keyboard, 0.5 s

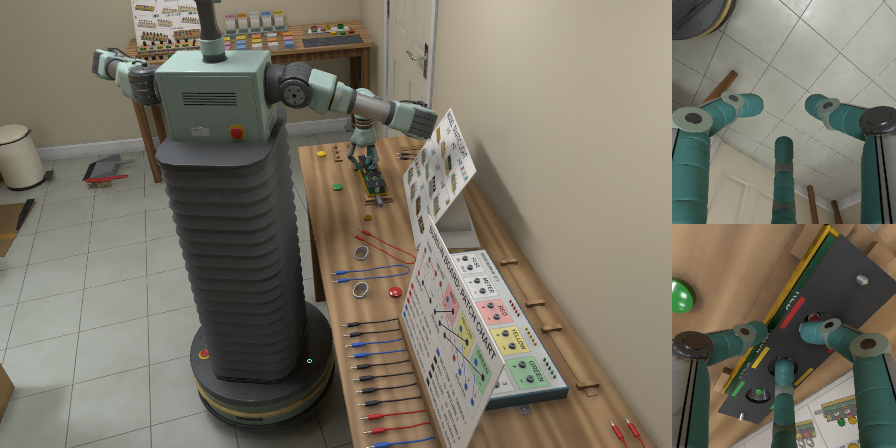R 65 953 1677, 2 100 -2, 98 -1 17, 34, tips 0 -24 146, 20 13 146, -22 13 146. L -568 940 1908, 0 100 0, -99 0 13, 41, tips 0 29 147, 25 -14 146, -25 -14 146. Base. Camera 1016, -2 58 81, 100 4 0

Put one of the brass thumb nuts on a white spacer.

R> d1 r17 z2 middle 1 -1 0
